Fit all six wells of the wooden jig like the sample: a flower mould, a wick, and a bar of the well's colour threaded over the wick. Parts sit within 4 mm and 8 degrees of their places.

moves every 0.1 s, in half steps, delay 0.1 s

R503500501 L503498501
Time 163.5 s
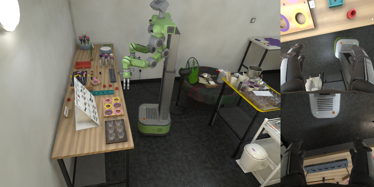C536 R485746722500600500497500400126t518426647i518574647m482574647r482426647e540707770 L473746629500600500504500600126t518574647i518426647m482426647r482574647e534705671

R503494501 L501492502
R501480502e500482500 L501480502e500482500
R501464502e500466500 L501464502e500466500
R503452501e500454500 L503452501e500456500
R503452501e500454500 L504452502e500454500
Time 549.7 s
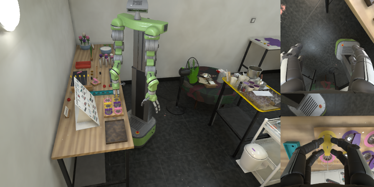C536 R448762602500600500520500402016t519484647i518517646m482516647r482484647e449704679 L527745539500600500420500560126t518574647i518426647m482426647r482574647e528700614

R501502502500500500500
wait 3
R499498503t500502499i500497499m500497499r500503499
Rt500501500i500499500m500499500r500501500
R499498503t500499500i500501500m500501500r500499500
Rt500498500i500502500m500502500r500498500
Rt500497500i500503500m500503500r500497500
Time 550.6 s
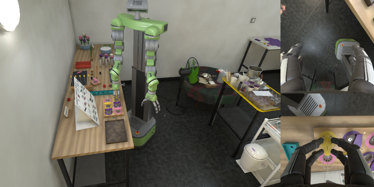C536 R448763602500600500520500402019t518483647i518518647m482518647r482482647e449704679 L527745539500600500420500560126t518574647i518426647m482426647r482574647e528700614

Rt500497500i500503500m500503500r500497500
Rt500497500m500503500r500497500
hold
hold
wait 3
R499486503
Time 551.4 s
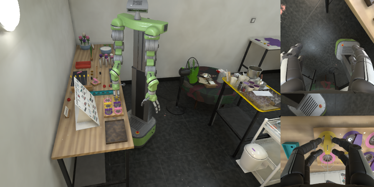C536 R448763602500600500520500402026t518479647i518521647m482521647r482479647e449704679 L527745539500600500420500560126t518574647i518426647m482426647r482574647e528700614

R499470503
R498454501
R495442499
R480438489500498500500
R461438476500496500500
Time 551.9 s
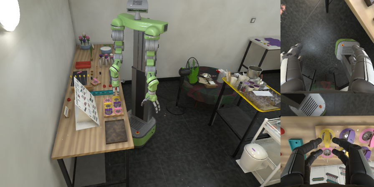C536 R446750601500600500520500402026t518479647i518521647m482521647r482479647e449699677 L527745539500600500420500560126t518574647i518426647m482426647r482574647e528700614

R443440465500494500500
R426442459500494500500
R416446463500494500500
R413446469501492502500
R410446480501492502500
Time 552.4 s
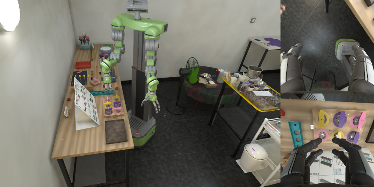C536 R427735590500600500526500403026t518479647i518521647m482521647r482479647e442690664 L527745539500600500420500560126t518574647i518426647m482426647r482574647e528700614

R408444488498492501500
R408444497498492501500
R405446503498494501500
R406446510498494501500
R409446518501492502500
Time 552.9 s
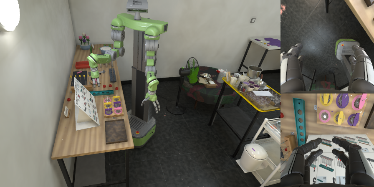C536 R402721589501600500532499405026t518479647i518521647m482521647r482479647e431680657 L527745539500600500420500560126t518574647i518426647m482426647r482574647e528700615

R409444527501492502500
R410444533498494501500
R413446538498494501500
R417446545501492502500
R419450551501492502500
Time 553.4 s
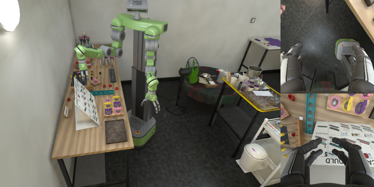C536 R378706597500600500539500408026t518479647i518521647m482521647r482479647e420669656 L527745539500600500420500560126t518574647i518426647m482426647r482574647e528700615

R420456557500494500500
R420470566500494500500
R422484572499492503500
R427500578501492502500
R430510584501492502500
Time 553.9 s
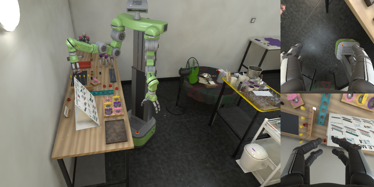C536 R356700614500600500546500411026t518479647i518521647m482521647r482479647e410664662 L527745539500600500420500560126t518574647i518426647m482426647r482574647e528700615

R437524584500492500500
R445538585500492500500e481526536
R450544586501492502500
R454544589501492502500e489528536
R459544590501494502500
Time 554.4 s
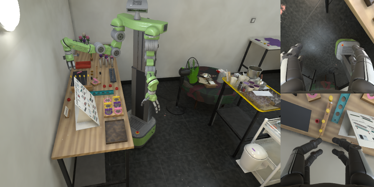C536 R340710637501600500552499415026t518479647i518521647m482521647r482479647e405671672 L526745539500600500420500560126t518574647i518426647m482426647r482574647e528700615

R462544591501494502500e491524537
R467546592500492500500
R470544593500492500500
R473544594501492502500
R477544596501492502500
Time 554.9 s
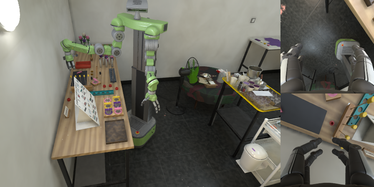C536 R331722661501600499558499418026t518479647i518521647m482521647r482479647e402679683 L526745539500600500420500560126t518574647i518426647m482426647r482574647e528700615

R479544597501492502500
R484544597501494502500
R487544597501494502500
R488544596501492502500
R489544598500492500500
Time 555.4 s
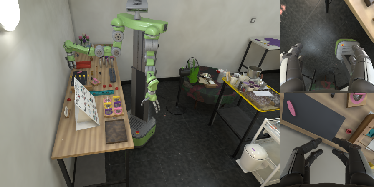C536 R325735688500600499564499423026t518479647i518521647m482521647r482479647e401689693 L526745539500600500420500560126t518574647i518426647m482426647r482574647e528700615

R492542599500492500500
R494542598501494502500
R496544599501494502500
R498544598501492502500
R500544597501492502500
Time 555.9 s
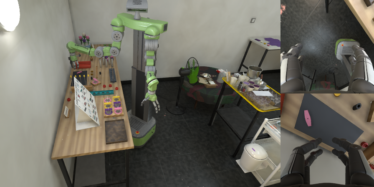C536 R323747714501600499569499427026t518479647i518521647m482521647r482479647e399695704 L526745539500600500420500560126t518574647i518426647m482426647r482574647e528700614

R501540591503494501500
R502538584503494501500
R503540570
R503540554501496502500
R503540533
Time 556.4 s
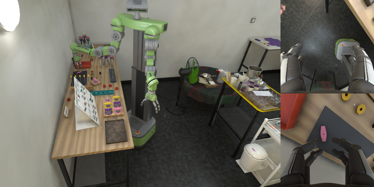C536 R323759735501600499572499431026t518479647i518521647m482521647r482479647e396698713 L526745539500600500420500560126t518574647i518426647m482426647r482574647e528700614

R503540517
R501532506
R502520503
R503508501
hold
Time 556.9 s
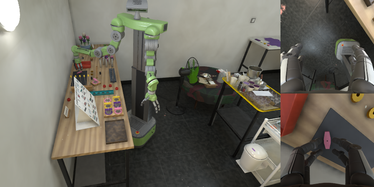C536 R323766737501600500573499431026t518479647i518521647m482521647r482479647e396700714 L526745539500600500420500560126t518574647i518426647m482426647r482574647e528700614

hold
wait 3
R503498498
hold
hold
hold
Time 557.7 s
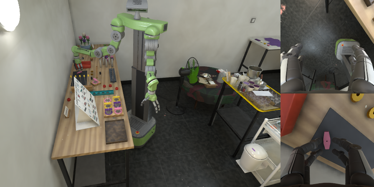C536 R323767737500600500573500431026t518479647i518521647m482521647r482479647e396700714 L526745539500600500420500560126t518574647i518426647m482426647r482574647e528700614

R503508501
R504518500
R504528500
R502530499
R503526501
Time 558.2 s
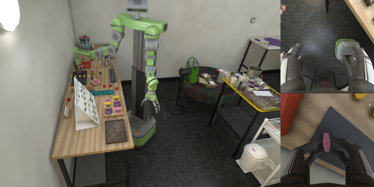C536 R323772737500600500573500431026t518479647i518521647m482521647r482479647e396701714 L526745539500600500420500560126t518574647i518426647m482426647r482574647e528700614

R503518501
R503508501
hold
hold
hold
hold
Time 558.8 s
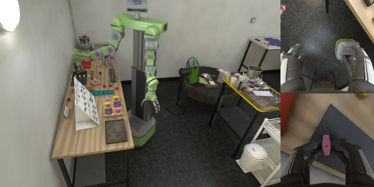C536 R323775737500600500573500431026t518479647i518521647m482521647r482479647e396702714 L526745539500600500420500560126t518574647i518426647m482426647r482574647e528700614

Rt500505500i500495500m500494500r500506500
hold
Rt500505500i500495500m500494500r500506500
Rt500505500i500495500m500494500r500507500
Rt500503499i500496499m500495498r500505498
Rt500504498i500494498m500494497r500507497
Rm500494497
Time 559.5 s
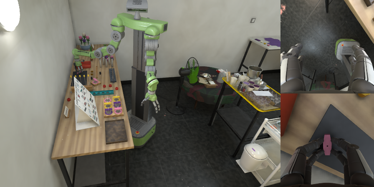C536 R323775737500600500573500431017t519484647i518517647m482516647r482484647e396702714 L526745539500600500420500560126t518574647i518426647m482426647r482574647e528700614

hold
Rt500503499
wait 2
R503486501
R503470501
R503452501
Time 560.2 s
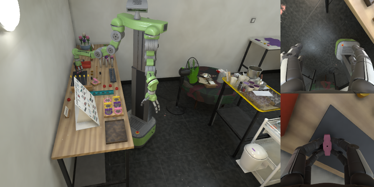C536 R323772737500600500573500431017t519484647i518517647m482516647r482484647e396701714 L526745539500600500420500560126t518574647i518426647m482426647r482574647e528700614

R503440498
R503428489
R506426474500502500500
R509436451500504500500
R512448429499506498500
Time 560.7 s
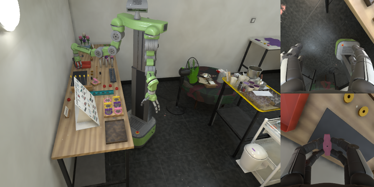C536 R324755731499600500572501430017t519484647i518517647m482516647r482484647e399698711 L526745539500600500420500560126t518574647i518426647m482426647r482574647e528700614

R513452410499508498500
R513452403499508498500
R514454400499508498500
R514454400497508499500
R514454400497508499500
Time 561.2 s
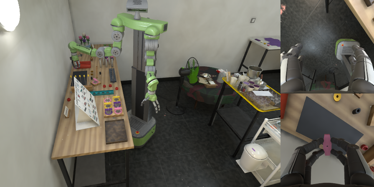C536 R327742706500600500566501425017t519484647i518517647m482516647r482484647e403694700 L526745539500600500420500560126t518574647i518426647m482426647r482574647e528700614

R512452401499508498500
R512452401499510498500
R514454400499510498500
R515454402499510498500
R517454401497508499500
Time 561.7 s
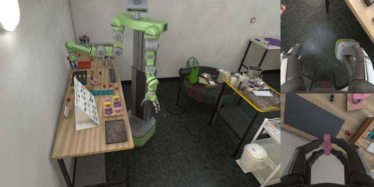C536 R331730679500600501559500420017t519484647i518517647m482516647r482484647e405686690 L526745539500600500420500560126t518574647i518426647m482426647r482574647e528700614

R518452402498508501500
R521452403498508501500
R523452404499508498500
R526454405499510498500
R530454407497510499500
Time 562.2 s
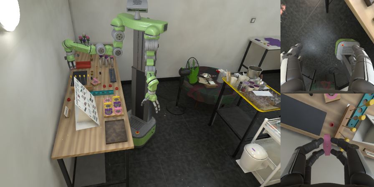C536 R336717652500600500553500415017t519484647i518517647m482516647r482484647e406675679 L526745539500600500420500560126t518574647i518426647m482426647r482574647e528700615

R533454408497508499500e502468460
R536452410500508500500e501474458
R542452412500508500500e503476457
R547452413498508501500e508472458 Le499500498
R553456415497510499500e511470459 Le499504498
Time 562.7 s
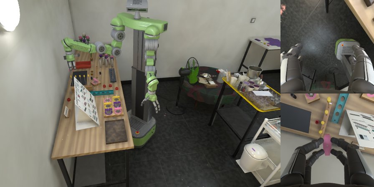C536 R347705627499600500546501411017t519484647i518517647m482516647r482484647e408667669 L526745539500600500420500560126t518574647i518426647m482426647r482574647e528700615

R558462416499510498500e514474460 Le499506498
R565470419500508500500i500494497m500495498r500505498e518482460 Le499506498
R571484423500508500500
R577498426497510499500
R582516435497510499500e534518474 Le500494500
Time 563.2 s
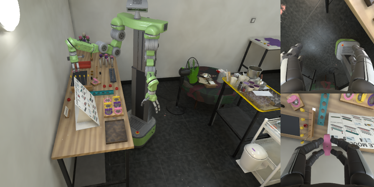C536 R365699605499600500538500407017t519484647i518516646m482516646r482484647e415662659 L526745539500600500420500560126t518574647i518426647m482426647r482574647e528701614

R584534445499510498500
R582552458499508498500
R580564466499508498500
R579570473500506500500
R579570478500506500500
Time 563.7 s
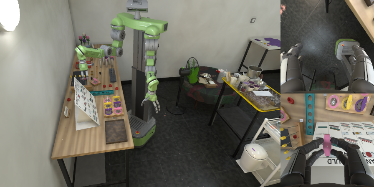C536 R387713593499600500531501405016t519484647i518516646m482516646r482484647e425673657 L527745539500600500420500560126t518574647i518426647m482426647r482574647e528700615

R582570486499508498500e538556510 Le499498498
R582570495499508498500i500496499m500495499
R583570504499506498500
R581568509500506500500
R578566515500506500500
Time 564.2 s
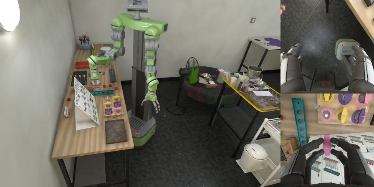C536 R409733592500600500524500403017t519484647i518516646m482516647r482484647e436687662 L527745539500600500420500560126t518574647i518426647m482426647r482574647e528700615

R573562518499506498500
R560554521499506498500
R550548522
R539544519499504498500
R527538515
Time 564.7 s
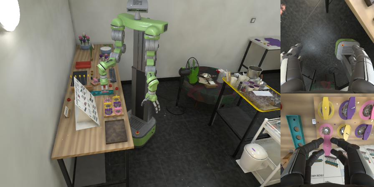C536 R425747597500600500520500402017t519484647i518516646m482516647r482484647e443695671 L527745539500600500420500560126t518574647i518426647m482426647r482574647e528700615

R518528511
R511520507500500500500
R506510506
hold
hold
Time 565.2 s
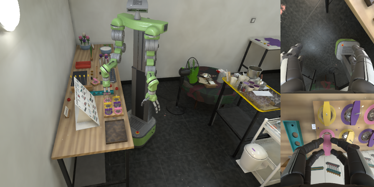C536 R428752598500600500519500402017t519484647i518516646m482516647r482484647e444697673 L527745539500600500420500560126t518574647i518426647m482426647r482574647e528700615

hold
hold
R498500504
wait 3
R499508503
R499516503
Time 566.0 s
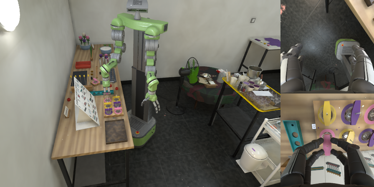C536 R427753598500600500519500402017t519484647i518516646m482516647r482484647e444697673 L527745539500600500420500560126t518574647i518426647m482426647r482574647e528700615

R499524503
R499530503
R499532503
R499528503
R499520503
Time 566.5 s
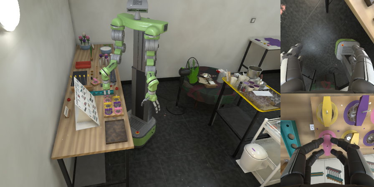C536 R427761598500600500519500402017t519484647i518516646m482516647r482484647e444700673 L527745539500600500420500560126t518574647i518426647m482426647r482574647e528700615

R499514503
R501508502
hold
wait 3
Rt500502499i500498499m500497499r500502499
R500498504t500499500i500499500m500499500r500501500
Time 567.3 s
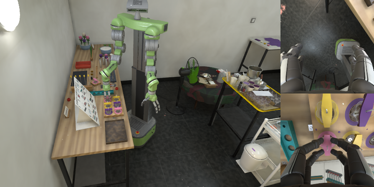C536 R427763598500600500519500402017t519484647i518516646m482516647r482484647e444701674 L527745539500600500420500560126t518574647i518426647m482426647r482574647e528700615

Ri500501500m500501500r500499500
R499498503t500498500i500502500m500502500r500498500
Rt500498500i500503500m500503500r500498500
Rt500497500i500503500m500503500r500497500
Rm500503500r500497500
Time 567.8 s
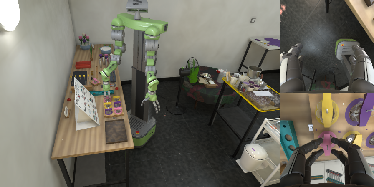C536 R427763598500600500519500402022t519481647i518519646m482519647r482482647e444701674 L527745539500600500420500560126t518574647i518426647m482426647r482574647e528700615

hold
hold
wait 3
R499486503
R499470503
R501454502
